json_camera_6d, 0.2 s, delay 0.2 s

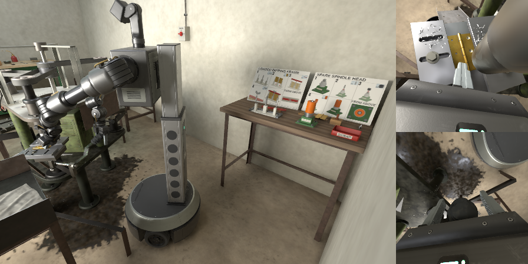R -677 66 1415, -9 94 34, 83 25 -49, 81. L -984 97 1300, -61 59 52, 32 -42 85, 0. Base. Camera 1330, 0 -90 -44
{"right": {"position": [-0.677, 0.066, 1.415], "rotation": [0.548, -0.237, 0.803, 0.832, 0.252, -0.493], "gripper": 0.081}, "left": {"position": [-0.984, 0.097, 1.300], "rotation": [-0.722, -0.689, -0.068, 0.321, -0.421, 0.849], "gripper": 0.000}, "base": [0.000, 0.000, 0.000]}

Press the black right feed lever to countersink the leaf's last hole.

{"right": {"position": [-0.677, 0.066, 1.415], "rotation": [0.548, -0.238, 0.802, 0.832, 0.252, -0.494], "gripper": 0.082}, "left": {"position": [-0.949, 0.086, 1.297], "rotation": [-0.724, -0.686, -0.067, 0.318, -0.419, 0.851], "gripper": 0.000}, "base": [0.000, 0.000, 0.000]}
